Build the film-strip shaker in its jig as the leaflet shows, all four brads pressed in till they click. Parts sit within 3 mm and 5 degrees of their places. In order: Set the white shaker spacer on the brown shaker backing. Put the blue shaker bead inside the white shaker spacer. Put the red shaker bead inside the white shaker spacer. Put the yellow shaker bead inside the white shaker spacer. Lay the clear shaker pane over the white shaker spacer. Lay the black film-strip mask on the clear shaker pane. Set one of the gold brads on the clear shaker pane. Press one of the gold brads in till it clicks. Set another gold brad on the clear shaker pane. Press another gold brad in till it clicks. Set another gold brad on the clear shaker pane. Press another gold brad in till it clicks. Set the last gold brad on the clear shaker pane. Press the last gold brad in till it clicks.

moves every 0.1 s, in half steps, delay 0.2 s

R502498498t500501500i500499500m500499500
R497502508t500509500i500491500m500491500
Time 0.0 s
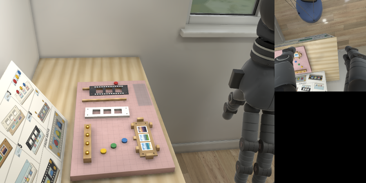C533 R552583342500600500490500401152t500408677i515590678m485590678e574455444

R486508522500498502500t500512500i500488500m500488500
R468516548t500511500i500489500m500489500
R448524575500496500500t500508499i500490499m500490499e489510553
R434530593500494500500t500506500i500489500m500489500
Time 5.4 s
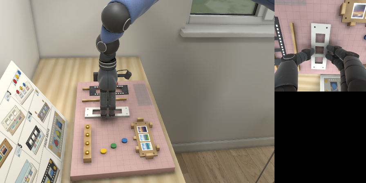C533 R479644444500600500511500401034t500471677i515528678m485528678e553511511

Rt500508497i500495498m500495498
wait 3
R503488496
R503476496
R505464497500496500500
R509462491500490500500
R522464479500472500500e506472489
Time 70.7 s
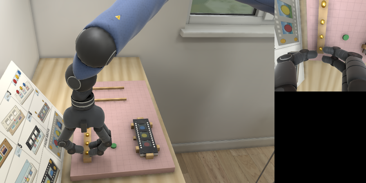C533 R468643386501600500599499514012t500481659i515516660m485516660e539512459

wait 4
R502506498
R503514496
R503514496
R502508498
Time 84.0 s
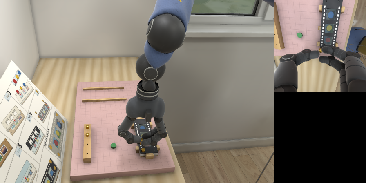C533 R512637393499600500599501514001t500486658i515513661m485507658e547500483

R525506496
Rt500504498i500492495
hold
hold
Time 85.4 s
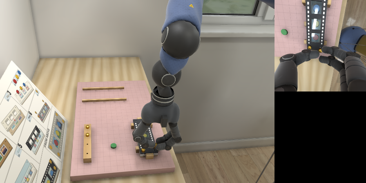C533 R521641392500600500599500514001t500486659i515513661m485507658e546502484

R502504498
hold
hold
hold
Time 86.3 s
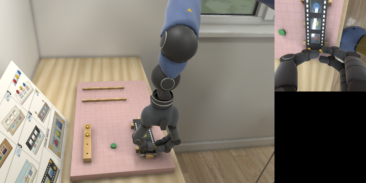C533 R521644392500600500599500514001t500486659i515513661m485507658e545505484

hold
hold
R500500498t500502499i500496498
Rt500500499i500499500
Rt500498500i500502500m500502500
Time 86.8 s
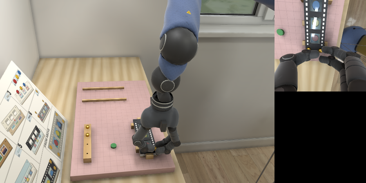C533 R521645392500600500599500514001t500486659i515513661m485507658e545505484

R502494498t500497500i500503500m500503500
R502488498t500496500i500505500m500506500e503492494
R504484499m500508501
R514484504i500502500m500507502
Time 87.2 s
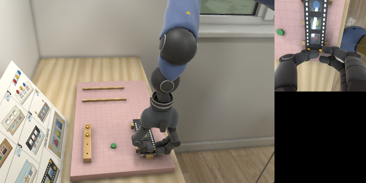C533 R521645392500600500599500514004t500485659i515514661m485508658e545505484

R521490509i500500499
R519496509
R513502506
R508508503502502500500
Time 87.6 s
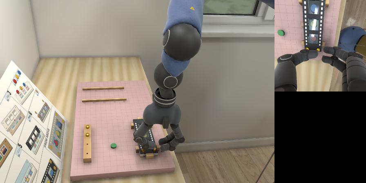C533 R523643393500600500599500514012t500482658i515517661m485516659e546503486

R504514499
R503514496500500500500
R502514498
R504518501
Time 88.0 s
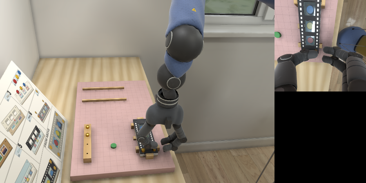C533 R525645394500600501599500513012t500482658i515517660m485516660e546504486

R504520499t500498503
Rt500498504
R506516499t500497506
Rt500496507
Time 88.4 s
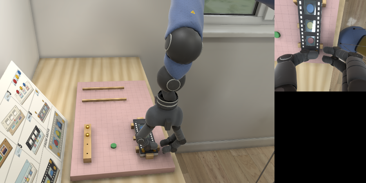C533 R524646394499600500599501513011t500483655i515517660m485516660e545505486

hold
R506512499t500495508
R506496499t500494509
R504480499t500494509
R492474501t500494507
R473476504t500497502e506486501
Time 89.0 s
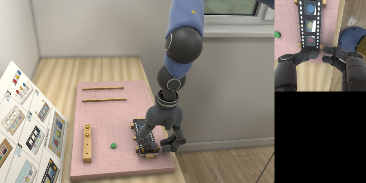C533 R524645394499600500599501513011t500483658i515517660m485516660e546505487

R444486509t500502496e501494496
R415492515t500504495e497504495
R400496520e493512493
R393496521e490514486
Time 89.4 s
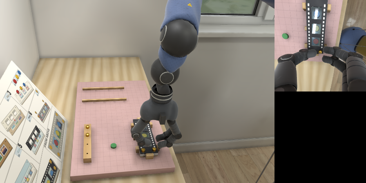C533 R518641396500600500599500513016t500478663i515517660m485516660e547502487

R392496519t500501499e489514482
R394496519t500500499
R396498520
R398498520
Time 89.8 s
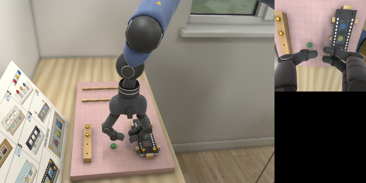C533 R495641400501600500599499513013t500481659i515517660m485516660e545504484

R410500518
R427500513e486518463
R452504507
R473508502
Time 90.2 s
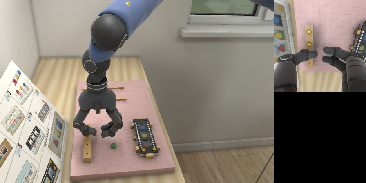C533 R473641405501600500599499513013t500481659i515517660m485516660e542508477

R490514500
R498516500
R502514498
R502508498
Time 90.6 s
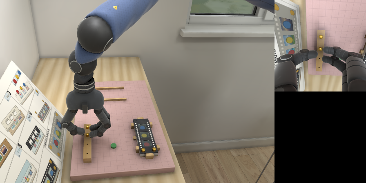C533 R465643406500600500599500513013t500481659i515517660m485516660e541510474

hold
hold
hold
hold
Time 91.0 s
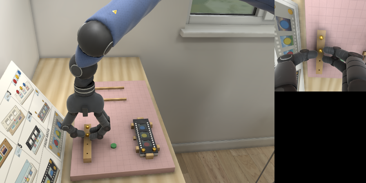C533 R465646406500600500599500513013t500481659i515517660m485516660e540512474

hold
Rt500505500i500495500m500495500
R503500496
Rt500505500i500495500m500495500
Rt500504500i500495500m500495500
Rt500499500i500499500m500495500
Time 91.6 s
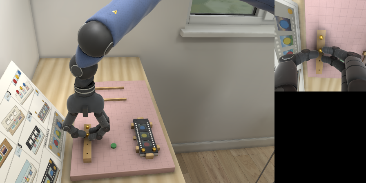C533 R465646406500600500599500513005t500485659i515513660m485513660e540512474

Rt500500499i500499499m500500499
Rt500502498i500498498m500500499
Rt500504498i500497498m500500499
Rt500505497i500496498m500498499
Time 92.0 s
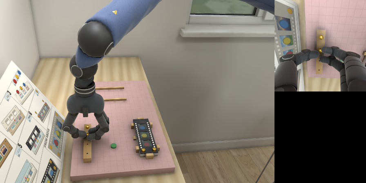C533 R465646406500600500599500513003t500485659i515513660m485509659e540512474

hold
R502494498i500494497m500498499
R502488498
R502480498t500504498
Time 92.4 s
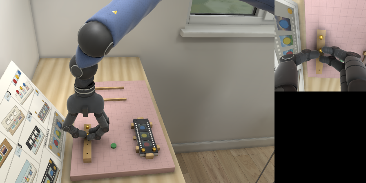C533 R465646406500600500599500513002t500486658i515513661m485508658e540512474

R502472498
R502470498
R500472498
R508478501
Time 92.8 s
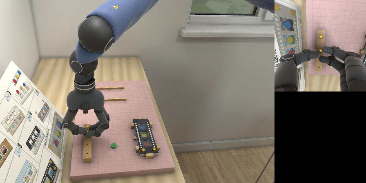C533 R465642406500600500599500513002t500486658i515513661m485507658e541510474

R519484507
R542488519
R568492531
R586496542e527480571
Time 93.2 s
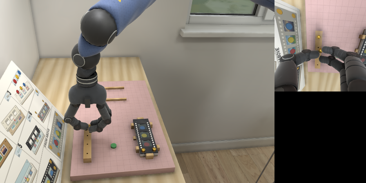C533 R468638407500600500599500513001t500486658i515513661m485507658e542507476

R594498547
R596498548
R596498546
R590502543
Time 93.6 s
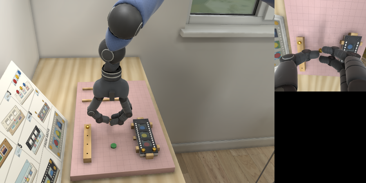C533 R486637417499600500599501513001t500486658i515513661m485507658e548502491

R577502537e526494553
R556502527
R536504514
R519506507
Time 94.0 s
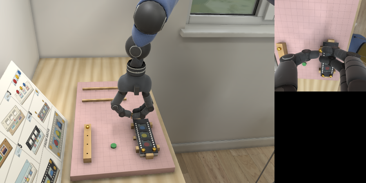C533 R504638426499600500599501513001t500486658i515513661m485507658e555500507

hold
R502500498
hold
hold
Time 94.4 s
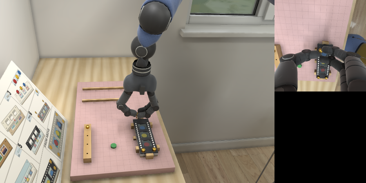C533 R507639428500600500599500513001t500486658i515513661m485507658e557500510

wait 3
R500502500
R500508500
R502510500
R502508498
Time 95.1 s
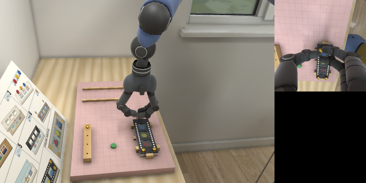C533 R507640428500600500599500513001t500486658i515513661m485507658e557500510

R500506498
R501504496t500504499i500493496
R503502496
hold
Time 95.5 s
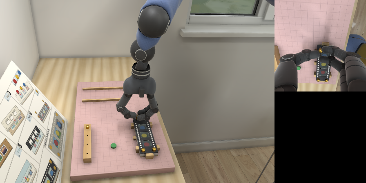C533 R507642428500600500599500513001t500486658i515513661m485507658e556502510

hold
hold
R500502498
R500508498
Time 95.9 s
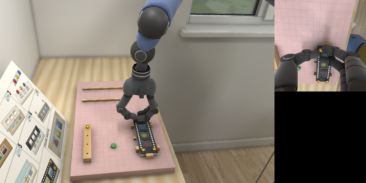C533 R507643428500600500599500513001t500486659i515513661m485507658e556502510

R500510498
R502506498
R503502496
hold
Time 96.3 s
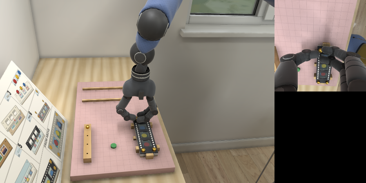C533 R507644428500600500599500513001t500486659i515513660m485507658e555503510

hold
hold
Rt500502498i500496498
R502500498t500500499i500499500
Rt500498500i500502500m500502500
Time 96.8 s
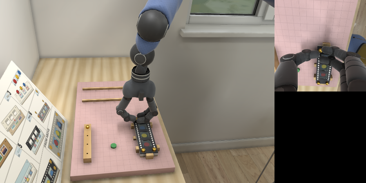C533 R507645428500600500599500513001t500486659i515513660m485507658e555504510

R500496498t500497500i500503500m500503500
R500488498t500496500i500505500m500506500
R504484499t500496500i500503500m500507501
R514484504m500506502
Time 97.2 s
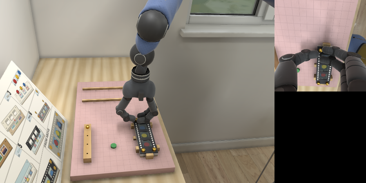C533 R507645428500600500599500513005t500484659i515515660m485509658e555504510

R521488509t500499500m500504502
R521496509m500503501e508496511
R515502506
R508508501
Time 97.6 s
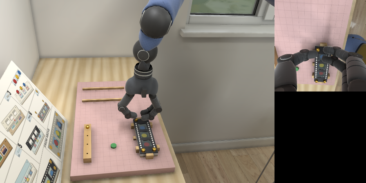C533 R509642430500600500599500513013t500481659i515517661m485516660e557502512

R502512498
R500514498
R502514498
R504516499t500499501
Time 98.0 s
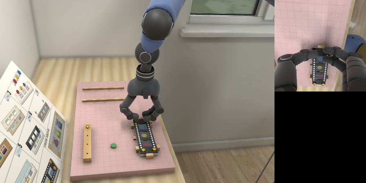C533 R510645430500600500599500513013t500482658i515517661m485517660e557503512

R504518499
R504516499t500498503
Rt500497505
Rt500497506
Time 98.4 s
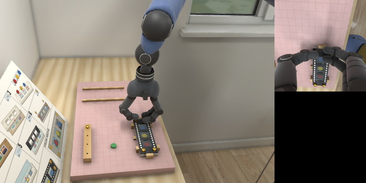C533 R510646430499600500599501513011t500483655i515517661m485517660e556504513

Rt500496506
R506510499t500496507
R506496499t500495508
R504478499t500495508
R493474495t500495506
R475476490t500498501
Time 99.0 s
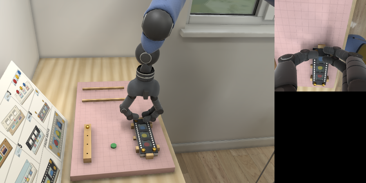C533 R510645430499600500599501513012t500482659i515517661m485517660e557503513

R445484479t500502496e482498463
R416492470e468506444
R400496466e462516435
R396496467e462520431
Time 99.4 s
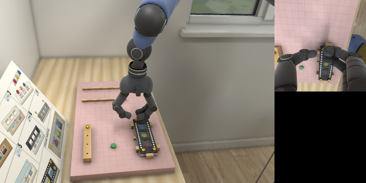C533 R502641427500600500599500513015t500480661i515517661m485517660e556501509

R396498467e463524427
R398496467e465526428
R412498470e468528432
R429502474e473528441
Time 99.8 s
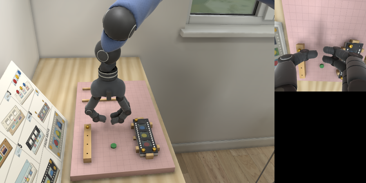C533 R479641420501600500599499513014t500481659i515517661m485517660e548504494

R452506484e480524458
R473508492
R490512496
R498516498
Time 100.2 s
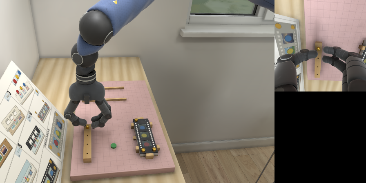C533 R465642416501600500599499513014t500481659i515517661m485517660e543509481

R503514496
R503508496
hold
R502498498
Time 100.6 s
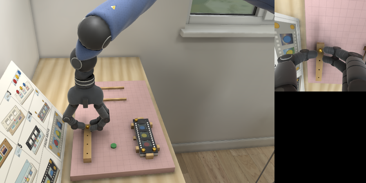C533 R464646416500600500599500513014t500481659i515517661m485517660e542511480

R502498498
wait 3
Rt500505499i500494499m500495500
hold
R500498498t500505500m500495500
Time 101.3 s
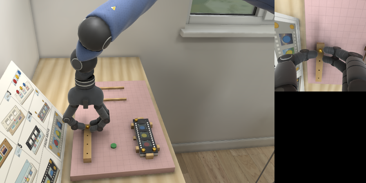C533 R464646416500600500599500513013t500481659i515517661m485517660e542512480

Rt500504500i500495500m500495500
Rt500498500i500500501m500495500
Ri500500499m500495500
Rt500501498i500498498m500500499
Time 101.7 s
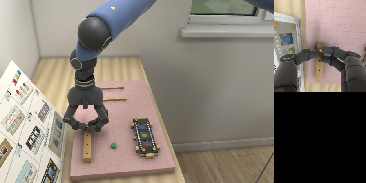C533 R464646416500600500599500513004t500486659i515513661m485511660e541512480

R503498496t500505498i500496498m500500499
R503494496t500507497i500495498m500499498
R502488498
R502480498t500505498i500494497
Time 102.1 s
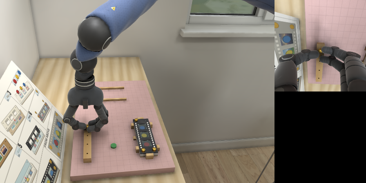C533 R464646416500600500599500513003t500486658i515513660m485509659e541512480

R502472498t500504498i500493496
R502470498
R502474498
R510478500
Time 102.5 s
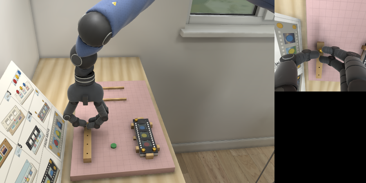C533 R464642416500600500599500513001t500487658i515514661m485507658e542510480

R522480503
R549486512
R584492520e523480556
R607496525
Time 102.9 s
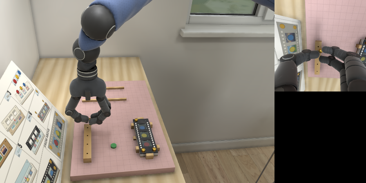C533 R467638416500600500599500513001t500487658i515514661m485507658e544507482

R617496527
R619498527
R619500527e534488566
R611500526e533488558
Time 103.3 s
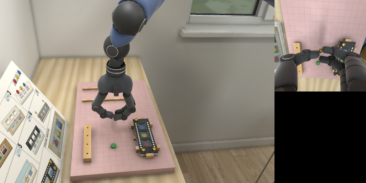C533 R490637422499600500599501513001t500487658i515514661m485507658e551502498

R596500521e527494549
R572504516
R545506507
R524506502
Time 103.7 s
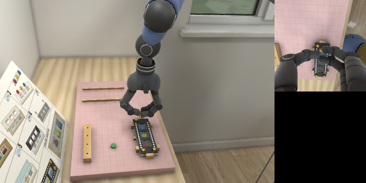C533 R512638428499600500599501513001t500487658i515514661m485507658e558498511

hold
R502498498500500498500
hold
hold
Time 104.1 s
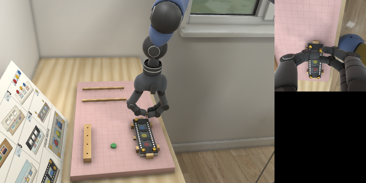C533 R516639429500600500599500513001t500487658i515513661m485507658e559499514

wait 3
R500506500
R500512500
R502512500
R502510498
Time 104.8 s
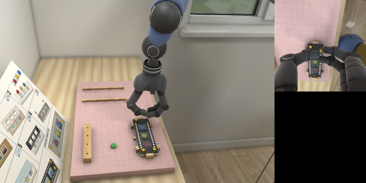C533 R516639429500600500599500513001t500487658i515513661m485507658e559499514

R502508498
R500506498
hold
hold
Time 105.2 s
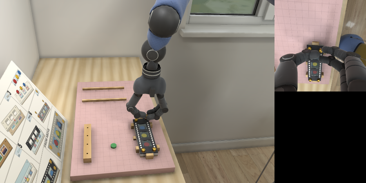C533 R516642430500600500599500513001t500487658i515513661m485507658e558501514

hold
R503504496
R503508496t500503499i500492495
R502510498
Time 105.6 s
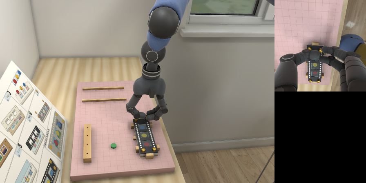C533 R515643430500600500599500513001t500487658i515513661m485507658e558502514

R500506498
R502502498
hold
hold
